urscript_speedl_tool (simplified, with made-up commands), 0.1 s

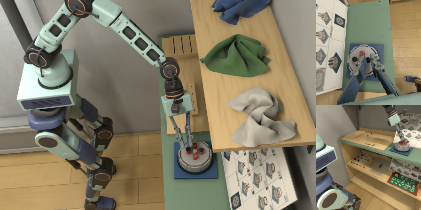R -4 1123 740, 14 87 -48, -97 1 -26, 15. Base. Camera 2109, -7 77 63, 100 9 0

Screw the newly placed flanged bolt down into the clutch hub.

speedl(in_tool([0.006, -0.007, 0.016, 0.19, -0.94, -1.06]), a=5)
rq_move(228)
set_base([0.000, 0.000, 0.00])
